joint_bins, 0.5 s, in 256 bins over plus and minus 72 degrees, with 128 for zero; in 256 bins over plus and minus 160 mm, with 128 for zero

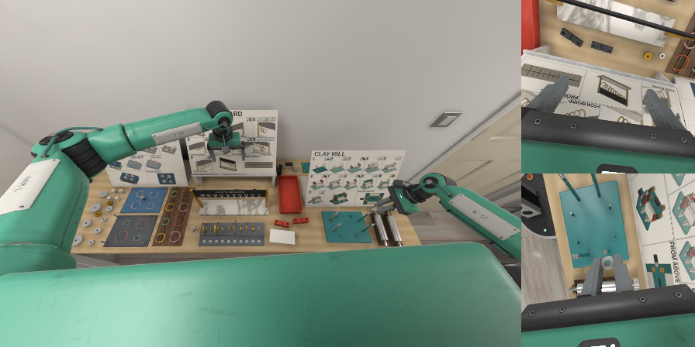R joints -21 69 0 96 -88 68 -88, 399 -521 157, 4 41 -91, 100 -8 1, 17. L joints 75 28 -88 91 -103 86 -116, 606 96 283, 0 0 -100, 0 100 0, 110. Torso joints 906. Base. Camera 127 -7 836, 58 -4 -82, -6 -100 0

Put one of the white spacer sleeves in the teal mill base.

132 125 122 129 124 127 130 0 128 128 128 128 128 128 128 255 128 128 128 128
